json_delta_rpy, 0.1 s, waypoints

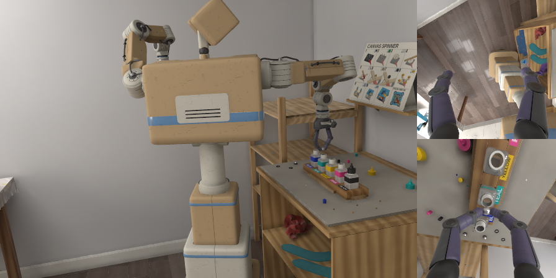R 352 -476 156, 0 0 -100, -50 86 0, 11, tips 0 -14 146, 0 13 146. L 454 279 451, 0 0 -100, 0 -100 0, 126, tips 0 75 146, 0 -74 147. Base. Camera -1441 -236 679, 96 16 -24, 15 -99 -8

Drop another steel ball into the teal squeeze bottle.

{"right": {"position": {"x": -9.2, "y": -3.8, "z": -12.9}, "rotation": {"roll": 0.1, "pitch": 0.3, "yaw": 0.0}, "grip": 0.00, "thumb": {"thumb_x": 0.0, "thumb_y": 7.7, "thumb_z": -3.1}, "index": {"index_x": 0.0, "index_y": -13.0, "index_z": -5.0}}, "left": {"position": {"x": 0.8, "y": 0.4, "z": -0.2}, "rotation": {"roll": 0.0, "pitch": -0.1, "yaw": 0.0}}, "base": {"forward": -0.3, "left": -0.5, "turn_left": 0.1}}
